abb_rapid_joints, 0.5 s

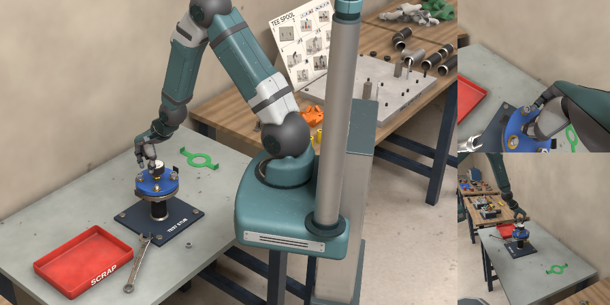R joints 27 36 127 -16 12, 486 -193 210, -1 14 -99, 80 -59 -9, 16, tips 15 25 124, 15 69 125, 7 43 74. Torso joints 816. Base. Camera -112 1333 1333, 19 -81 -55, -97 -23 0
MoveAbsJ [27.0,35.8,127.4,-15.6,11.5], vmax, fine, tool0;
g_MoveTo 15.9;
Set_thumb [15.2,25.2,124.3];
Set_index [14.9,69.2,125.0];
Set_middle [6.5,43.0,74.1];
Set_torso [816.1];
Set_base [0.0,0.0,0.0];

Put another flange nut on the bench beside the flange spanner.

MoveAbsJ [28.1,41.9,119.4,-11.8,23.9], vmax, fine, tool0;
g_MoveTo 15.8;
Set_thumb [15.4,24.7,124.5];
Set_index [15.0,69.2,125.0];
Set_middle [6.5,43.1,73.6];
Set_base [-0.1,0.0,0.0];
